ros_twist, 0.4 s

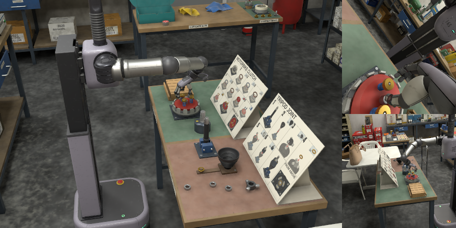R 457 1 106, 0 0 -100, -100 -9 0, 38, tips 12 14 104, 21 64 105, 5 65 105, -8 34 55. Base. Camera 97 -1825 1123, 13 85 -52, 99 -17 -2

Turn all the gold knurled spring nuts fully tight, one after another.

twist: {linear: {x: 0.001, y: 0.080, z: -0.045}, angular: {x: 0.01, y: -0.01, z: 1.31}}
gripper: {position: 0.038}
thumb: {thumb_x: 0.000, thumb_y: 0.000, thumb_z: 0.000}
index: {index_x: 0.000, index_y: 0.000, index_z: 0.000}
middle: {middle_x: 0.000, middle_y: 0.000, middle_z: 0.000}
ring: {ring_x: 0.000, ring_y: 0.000, ring_z: 0.000}
cmd_vel: {linear: {x: 0.000, y: 0.000}, angular: {z: 0.000}}
